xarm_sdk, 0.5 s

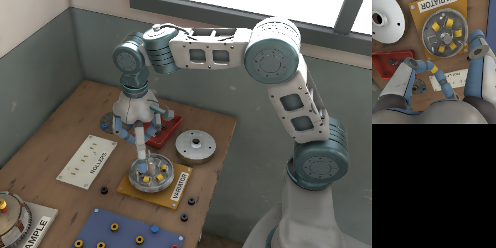R 537 -46 102, 1 0 -100, 73 69 1, 11, tips 0 -15 157, 103 0 153, 0 15 157, -102 0 154. Camera 130 449 764, 34 -64 -69, -86 -52 5
arm.set_servo_cartesian([537.1, -45.6, 102.2, 179.5, 0.6, 133.4])
arm.set_gripper_position(57)
arm.move_thumb(0.0, -14.6, 157.1)
arm.move_index(102.9, 0.0, 153.2)
arm.move_middle(0.0, 15.1, 157.1)
arm.move_ring(-102.3, 0.0, 153.6)

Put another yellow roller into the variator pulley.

arm.set_servo_cartesian([480.2, -45.8, 102.6, 180.0, 0.0, 113.5])
arm.set_gripper_position(0)
arm.move_thumb(0.0, -10.7, 155.1)
arm.move_index(102.4, 0.0, 153.5)
arm.move_middle(0.0, 8.0, 153.2)
arm.move_ring(-101.9, 0.0, 153.8)
